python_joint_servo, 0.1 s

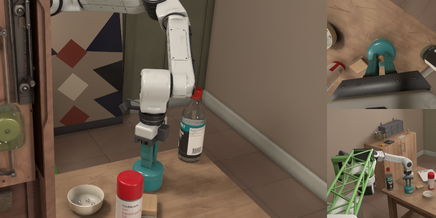R joints -7 101 121 75 -110 -64 -61, 822 -267 74, 0 0 -100, 0 100 0, 19. Torso joints 285. Camera 1291 -1324 822, -34 82 -45, 91 42 7
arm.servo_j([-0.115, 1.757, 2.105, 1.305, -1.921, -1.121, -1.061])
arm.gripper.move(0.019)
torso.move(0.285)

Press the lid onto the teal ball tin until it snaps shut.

arm.servo_j([-0.114, 1.751, 2.109, 1.305, -1.917, -1.116, -1.062])
arm.gripper.move(0.034)
